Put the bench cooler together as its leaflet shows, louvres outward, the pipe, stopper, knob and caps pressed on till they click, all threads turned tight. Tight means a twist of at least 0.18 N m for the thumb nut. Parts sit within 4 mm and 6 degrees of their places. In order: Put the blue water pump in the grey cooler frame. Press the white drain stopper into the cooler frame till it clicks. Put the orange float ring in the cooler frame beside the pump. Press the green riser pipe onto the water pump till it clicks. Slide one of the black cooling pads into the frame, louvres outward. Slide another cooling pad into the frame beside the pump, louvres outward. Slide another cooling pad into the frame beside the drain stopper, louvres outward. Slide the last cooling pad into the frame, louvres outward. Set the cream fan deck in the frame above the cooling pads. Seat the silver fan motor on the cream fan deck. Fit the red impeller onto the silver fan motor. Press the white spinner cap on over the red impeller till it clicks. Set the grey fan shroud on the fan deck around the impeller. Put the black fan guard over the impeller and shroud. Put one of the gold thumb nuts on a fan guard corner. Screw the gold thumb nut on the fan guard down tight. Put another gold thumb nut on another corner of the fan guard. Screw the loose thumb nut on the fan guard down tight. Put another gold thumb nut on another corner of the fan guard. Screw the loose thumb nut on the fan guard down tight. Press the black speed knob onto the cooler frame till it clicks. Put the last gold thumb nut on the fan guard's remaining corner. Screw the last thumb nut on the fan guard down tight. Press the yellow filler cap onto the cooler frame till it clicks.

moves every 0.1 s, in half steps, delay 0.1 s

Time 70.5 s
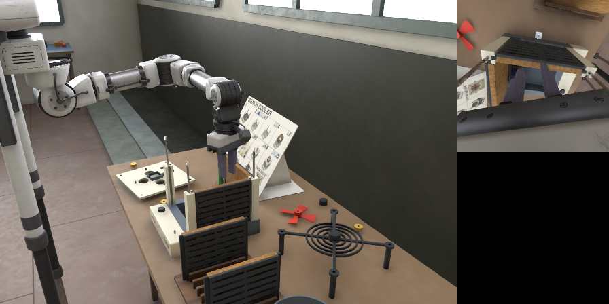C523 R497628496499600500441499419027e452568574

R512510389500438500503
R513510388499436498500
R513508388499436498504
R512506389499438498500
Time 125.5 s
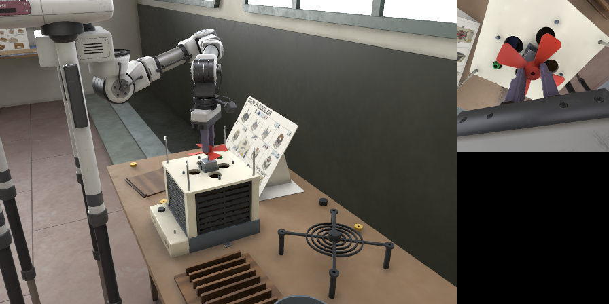C523 R482618523500600500466500406025e479553613

R500526500
R500524500
R500516500
R500508500
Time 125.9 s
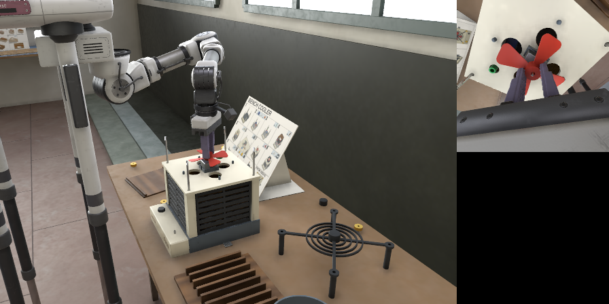C523 R482622523499600500466500406025e480555613

hold
hold
R500500500500500500510
hold
hold
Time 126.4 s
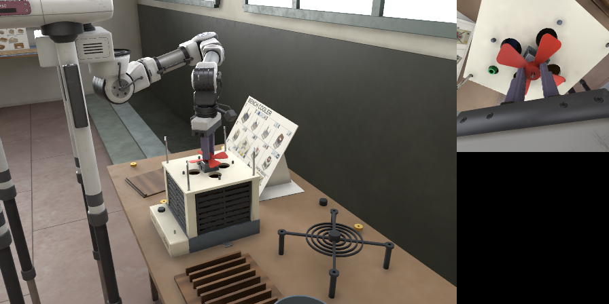C523 R482622523499600500466500406030e480555613

hold
hold
R500490500
R500478503
R500472510500494500500
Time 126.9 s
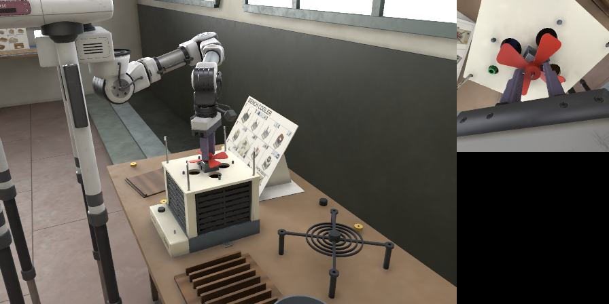C523 R482621523499600500466500406035e479554613

R500476523500488500500
R501480550500484500500
R501482578500482500500
R501484601500480500500e421510590
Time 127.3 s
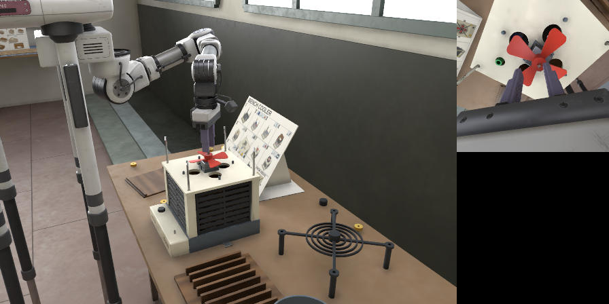C523 R482616530500600500474500403035e472552622

R501488611500480500500
R502492616501482502500
R502496616501484502500
R502496616501484502500
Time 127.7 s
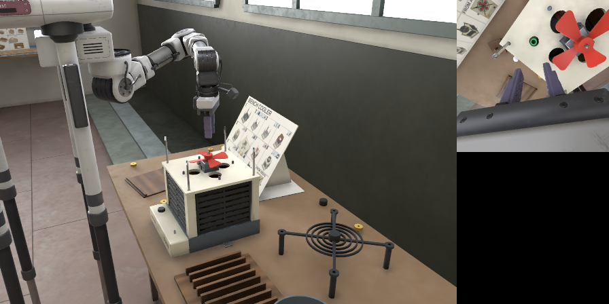C523 R483614553500600499488499401035e451555640

R501498614500484500500
R501498614500486500500
R502498616500486500500
R502498616501486502500e403526528
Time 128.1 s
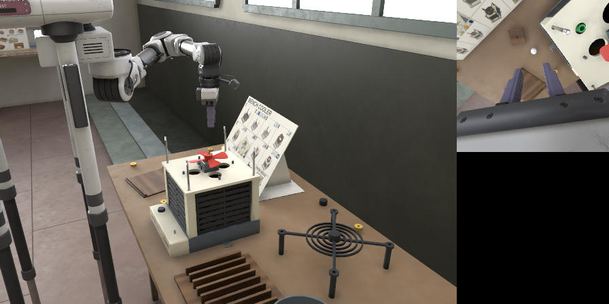C523 R483613576500600499498499400035e428559650

R502498616503486500500
R502500616502486499500
R502500616502488499500
R502500616500488500500
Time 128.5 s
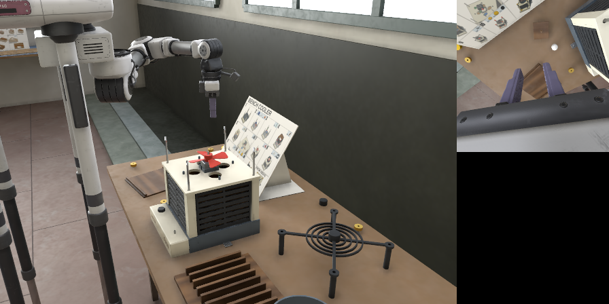C523 R483613600500600499508499400035e409564654

R502500616501488502500
R502502616501486502500
R502502616503488500500
R502502616502488499500
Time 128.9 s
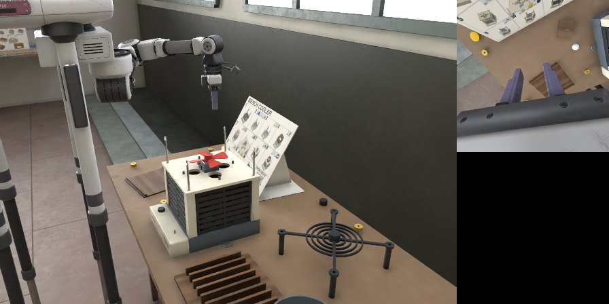C523 R484613623500600499517499401035e399566654

R502502616502488499500
R502502616500488500500e487512500
R502502613500488500500
R503502607502488499500
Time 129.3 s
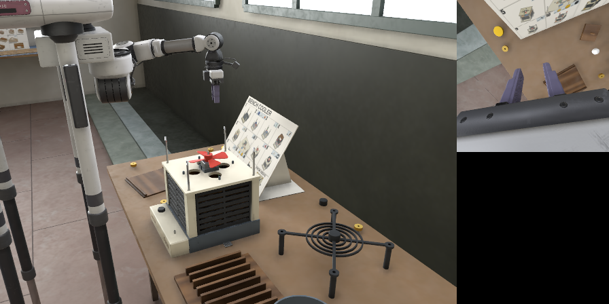C523 R484614647500600498525498403035e395568653

R503502594503490500500
R502500570503494500500
R502500544502496499500
R502500522
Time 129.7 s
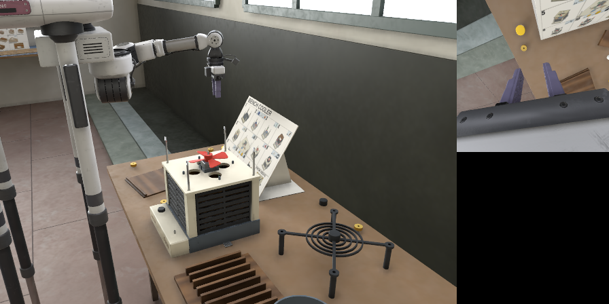C523 R485614664500600499531499405035e396568654

hold
hold
hold
hold
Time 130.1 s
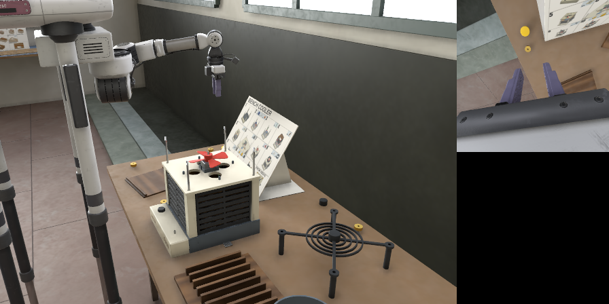C523 R485614666501600499532499405035e396568654

hold
B498497500
B495493500
B491487500
B488482500
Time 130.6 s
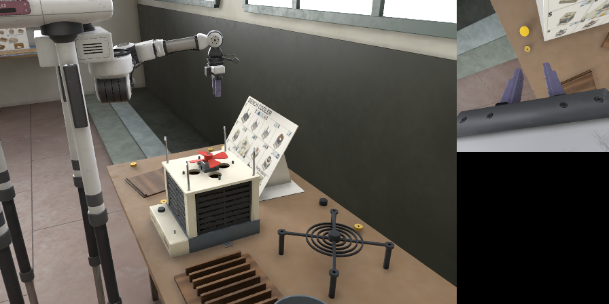C523 R484615664501600499532499405035e396568651

B485477501
B483473501
B480469501
B477465500
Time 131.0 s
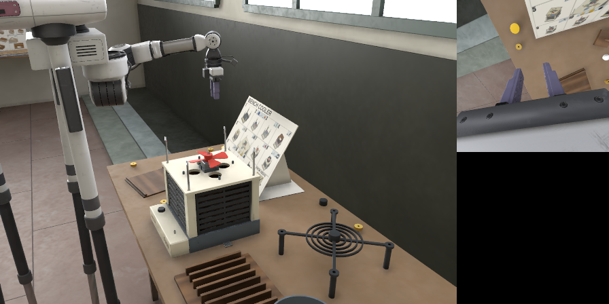C523 R483614653501600499532499405035e394568638

B475462501
B474459501
B472457501
B471456500
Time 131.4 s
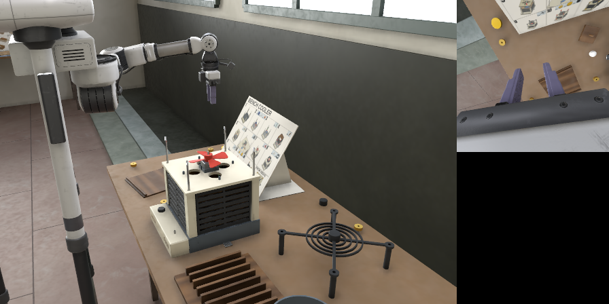C523 R480614634501600499532499405035e391568619

B470455501
B471455501
B471455501
B471456501
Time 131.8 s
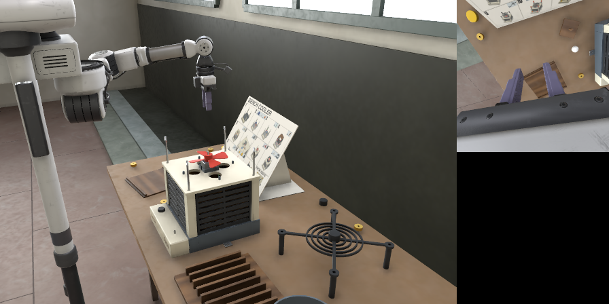C523 R476614612501600499532499405035e388568597

B472457501
B474459501
B476462500
B478466500
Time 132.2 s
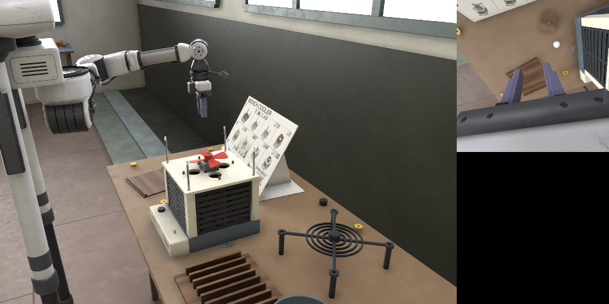C523 R473614592501600499532499405035e385568577

B480470501
B483474501
B486478501
B489483500
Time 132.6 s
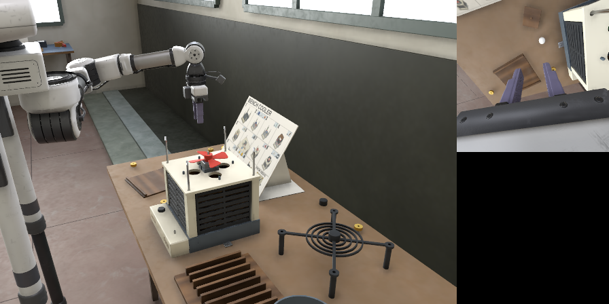C523 R471614578501600499533499405035e383568564

B492489500
B496494500
hold
hold
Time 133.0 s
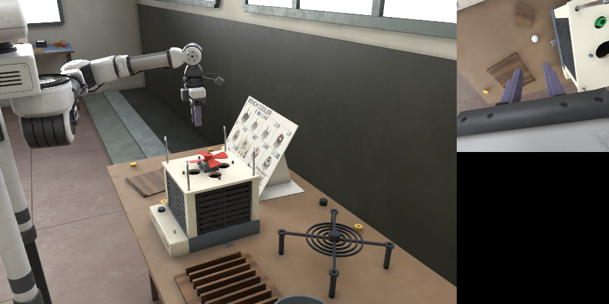C523 R470614573501600499533499405035e382568560

hold
hold
hold
R500498500
